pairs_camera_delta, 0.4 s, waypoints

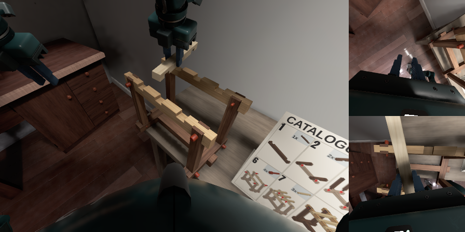R -2 -172 438, 2 41 91, 86 46 -23, 28. L -350 -99 393, 0 45 89, 100 0 0, 26. Base. Head 0 48. Camera 1353, 0 -67 -74

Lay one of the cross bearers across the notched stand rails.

R: position x=-54 y=+16 z=+19 rotation rx=+1.9 ry=+7.9 rz=+14.5 grip=-27 | base forward=+0 left=+0 turn_left=+0.0 | head pan=-0.1 tilt=-0.1
